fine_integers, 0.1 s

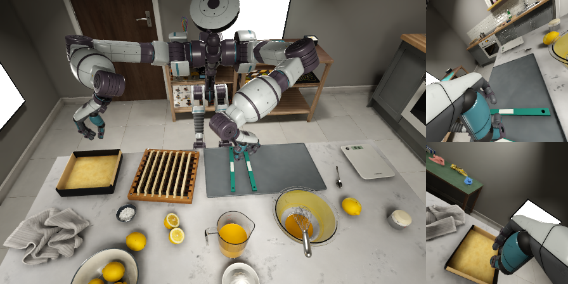R 650 -538 259, 1 0 -100, -11 -99 0, 15, tips 22 40 153, 30 75 154, 6 76 155. L 698 87 113, -2 1 -100, 45 -90 -2, 14, tips 24 -34 134, 26 -82 135, 8 -55 93. Base. Camera 1414 -140 913, -71 8 -70, 10 99 0
65020,-53820,25870,-31365,1746,-85,1460,2196,4033,15306,2995,7510,15436,581,7557,15456,69841,8745,11271,-30430,-7153,207,1378,2444,-3417,13359,2612,-8213,13510,840,-5456,9299,0,0,0

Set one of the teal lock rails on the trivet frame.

65015,-53799,25888,-31362,1744,-92,1462,2186,4039,15308,2993,7516,15434,586,7495,15452,69445,7159,9871,-30907,-4607,186,1342,2403,-3396,13308,2612,-8223,13510,840,-5489,9260,12,13,-1
